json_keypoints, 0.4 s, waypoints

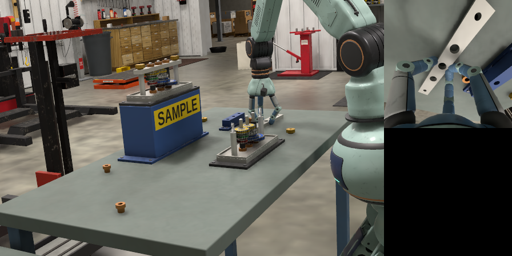R 245 -401 15, 1 0 -100, 90 -43 0, 16, tips 0 -30 145, 3 7 143, -7 7 142. Base. Camera 262 1411 438, 12 -96 -23, -99 -11 -8
{"arm": {"points": [244.1, -400.9, 134.8, 228.3, -393.0, 14.7, 261.1, -408.6, 14.9], "thumb": [0.0, -30.4, 145.3], "index": [3.1, 7.3, 143.5], "middle": [-6.8, 7.3, 142.2]}, "base": [0.0, 0.0, 0.000]}

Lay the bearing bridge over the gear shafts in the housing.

{"arm": {"points": [245.5, -375.3, 172.0, 229.8, -367.4, 51.9, 262.7, -383.0, 52.1], "thumb": [0.0, 0.0, 131.3], "index": [-24.1, -13.4, 116.2], "middle": [18.5, -10.4, 119.7]}, "base": [0.0, -0.1, 0.000]}
